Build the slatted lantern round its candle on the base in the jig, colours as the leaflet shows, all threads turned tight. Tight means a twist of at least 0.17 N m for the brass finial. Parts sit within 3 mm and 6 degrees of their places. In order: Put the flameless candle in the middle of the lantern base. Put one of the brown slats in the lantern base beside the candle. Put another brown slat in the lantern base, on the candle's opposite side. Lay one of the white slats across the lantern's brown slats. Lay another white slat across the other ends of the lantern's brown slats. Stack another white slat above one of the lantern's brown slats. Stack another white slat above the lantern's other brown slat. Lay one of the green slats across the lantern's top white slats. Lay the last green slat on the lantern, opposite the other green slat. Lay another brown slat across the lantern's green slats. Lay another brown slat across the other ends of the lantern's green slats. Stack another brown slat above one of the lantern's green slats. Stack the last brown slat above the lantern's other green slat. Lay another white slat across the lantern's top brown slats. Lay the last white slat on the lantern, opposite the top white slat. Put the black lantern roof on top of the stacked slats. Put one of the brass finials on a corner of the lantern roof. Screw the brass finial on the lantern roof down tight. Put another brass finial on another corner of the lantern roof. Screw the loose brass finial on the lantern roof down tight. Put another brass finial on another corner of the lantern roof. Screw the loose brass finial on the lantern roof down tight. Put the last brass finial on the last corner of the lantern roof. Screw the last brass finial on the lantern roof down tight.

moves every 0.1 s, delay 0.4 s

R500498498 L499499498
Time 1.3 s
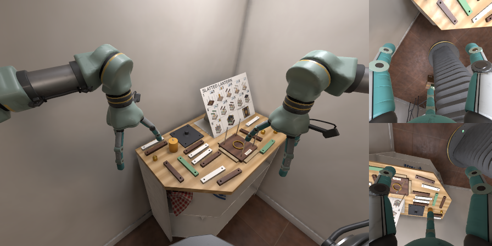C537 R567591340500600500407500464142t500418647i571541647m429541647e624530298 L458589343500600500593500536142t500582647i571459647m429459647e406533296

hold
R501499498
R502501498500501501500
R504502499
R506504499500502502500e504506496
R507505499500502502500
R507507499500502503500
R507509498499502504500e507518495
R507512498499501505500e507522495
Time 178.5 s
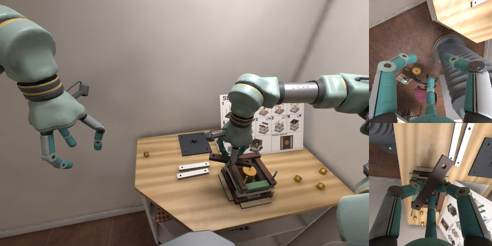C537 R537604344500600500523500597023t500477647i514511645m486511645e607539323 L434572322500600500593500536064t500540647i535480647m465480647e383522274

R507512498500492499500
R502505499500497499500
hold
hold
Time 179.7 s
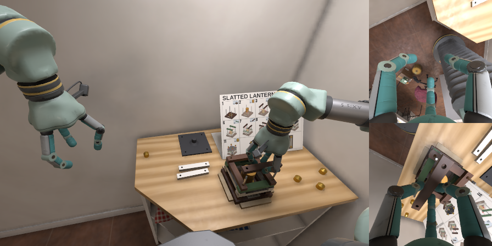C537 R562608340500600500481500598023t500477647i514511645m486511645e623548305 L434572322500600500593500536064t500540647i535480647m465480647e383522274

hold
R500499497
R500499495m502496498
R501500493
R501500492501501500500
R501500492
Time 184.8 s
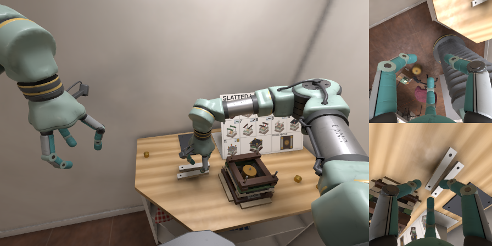C537 R512630357501600498479502598042t500471647i525515646m475515646e577550342 L434572322500600500593500536064t500540647i535480647m465480647e383522274

hold
hold
hold
hold
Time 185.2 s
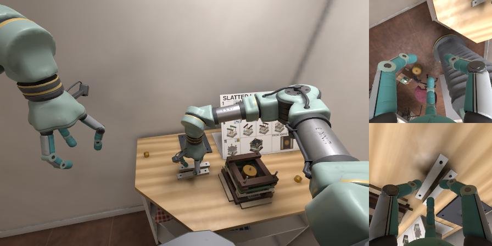C537 R507636359500600500478500598042t500471647i525515646m475515646e572554344 L434572322500600500593500536064t500540647i535480647m465480647e383522274

R500504498t500502500i499499500m502499500
R500509498t500505498i494496498m506496498
R501515498t500501500i499499500m501499500
R500516499t500504499i495497499m505497499
R500515499t500500501i500500501m501500500
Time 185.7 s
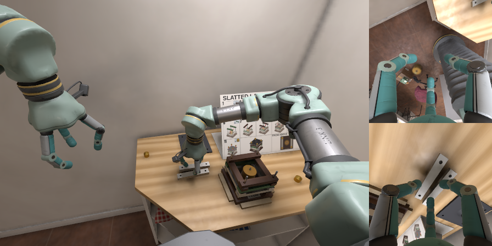C537 R507636359500600500478500598042t500471647i525515646m475515646e572554343 L434572322500600500593500536064t500540647i535480647m465480647e383522274

R500513499t500499501i502501501m499501501
R500510499
R500506499
R500503498
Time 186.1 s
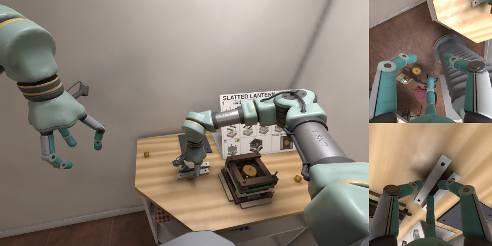C537 R507642359500600500478500598034t500475646i521512645m479512646e572557344 L434572322500600500593500536064t500540647i535480647m465480647e383522274

hold
hold
hold
Rt500505500i497498500m504498500
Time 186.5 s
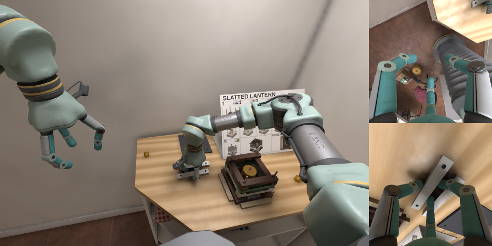C537 R507646359500600500478500598037t500473647i523513646m477513647e571560344 L434572322500600500593500536064t500540647i535480647m465480647e383522274

Ri496498500m504497500
Rt500506500i496498500m505497500
Rt500501500i496497500m501499500
Ri496497500
Ri495497499
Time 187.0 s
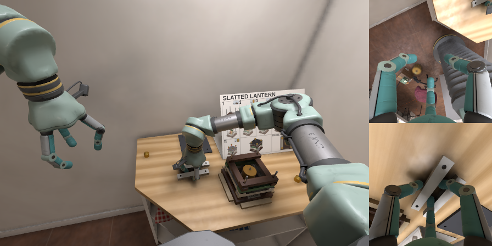C537 R507646359500600500478500598035t500475647i523513647m478513647e571560344 L434572322500600500593500536064t500540647i535480647m465480647e383522274

Rt500506498i497498498m506496498
Rt500509497i495497497m509494496
R500497499t500509497i497497498
R501486499500501500500i497495498m505495497
R502474498500505500500m502495498
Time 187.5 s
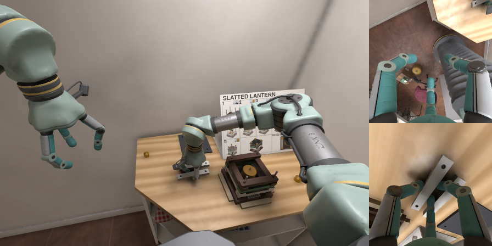C537 R507646359500600500478500598030t500476647i519512647m480512647e571560344 L434572322500600500593500536064t500540647i535480647m465480647e383522274

R505468497500517500500m501494499
R509469495500530500500
R513471495500538500500
R515471495500541500500i499494499
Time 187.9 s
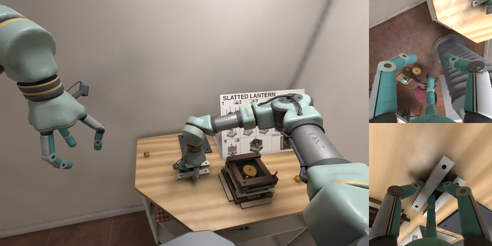C537 R507645359500600500478500598025t500477647i516512646m485511645e571559344 L434572322500600500593500536064t500540647i535480647m465480647e383522274

R515471495500541500500
R515471495500541500500
R515472494500541500500
R515472494500541500500
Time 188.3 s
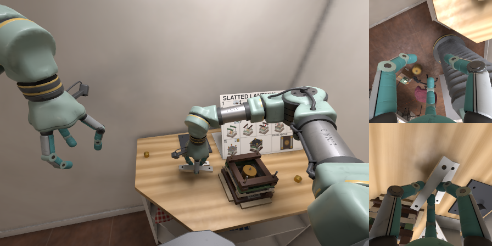C537 R510635358500600500503500600025t500477647i516511646m485511646e576554342 L434572322500600500593500536064t500540647i535480647m465480647e383522274

R516473494500541499500i499495499m500494499
R518474494499541499500
R521476493499540500500
R525477491500537500500
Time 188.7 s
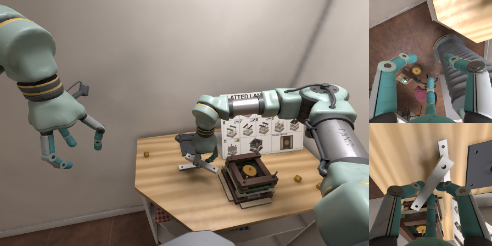C537 R516624357499600500559500581025t500477647i517511646m485511646e584551339 L434572322500600500593500536064t500540647i535480647m465480647e383522274

R538479488500525500500
R551481484
R555486483
R550493484
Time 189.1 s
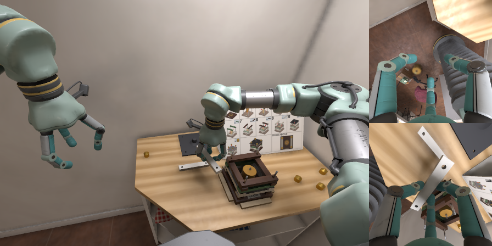C537 R523615355500600500592500540025t500477647i516511646m484510646e591549336 L434572322500600500593500536064t500540647i535480647m465480647e383522274

R538497488
R527499491500500499500
R514499495
R506499497
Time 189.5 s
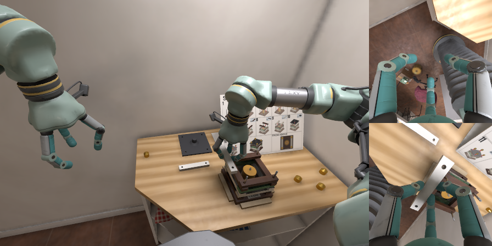C537 R540608350499600500598501519025t500477647i516511646m484510646e606547325 L434572322500600500593500536064t500540647i535480647m465480647e383522274

hold
hold
R499498498
hold
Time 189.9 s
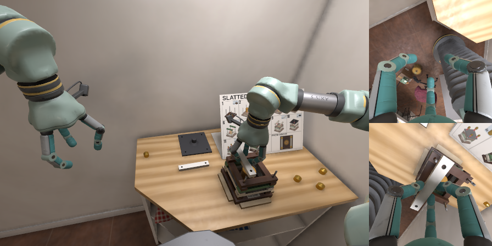C537 R551608347500600500598500519025t500477647i516511646m484510646e615549317 L434572322500600500593500536064t500540647i535480647m465480647e383522274

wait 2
R497499498
R495500498
R493500498501499500500
R493500498501499499500
R493500497501499499500
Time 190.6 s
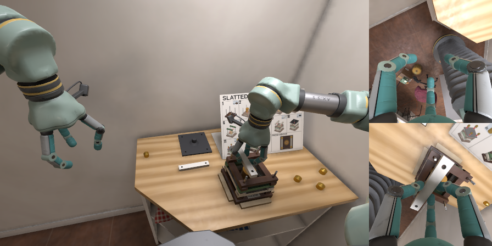C537 R551608347500600500598500519025t500477647i516511646m484510646e615549316 L434572322500600500593500536064t500540647i535480647m465480647e383522274

R493500497
R495502498
R498503498
R500505499
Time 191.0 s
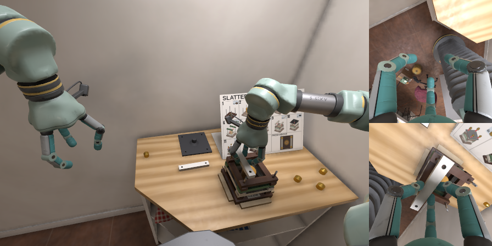C537 R550608346500600500598500520025t500477647i516511646m484510646e614549318 L434572322500600500593500536064t500540647i535480647m465480647e383522274

R500505499
R499505499
R499505498
R499505498
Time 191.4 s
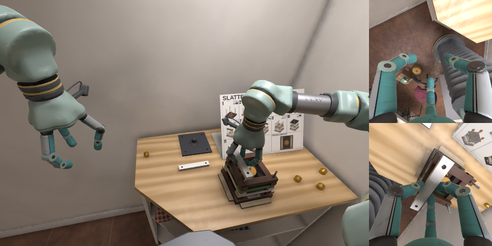C537 R548609346501600501598499520025t500477647i516511646m484510646e613549319 L434572322500600500593500536064t500540647i535480647m465480647e383522274

R499505498
R500504498
R500502498
hold
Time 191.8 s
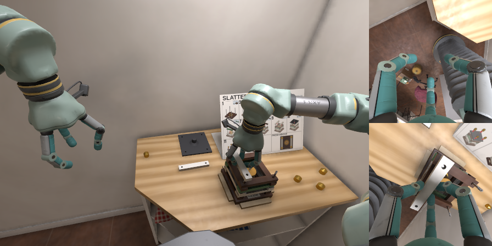C537 R548612346501600501598499520025t500477647i516511646m484510646e612550319 L434572322500600500593500536064t500540647i535480647m465480647e383522274

R499499499
hold
hold
R500503499500499503500
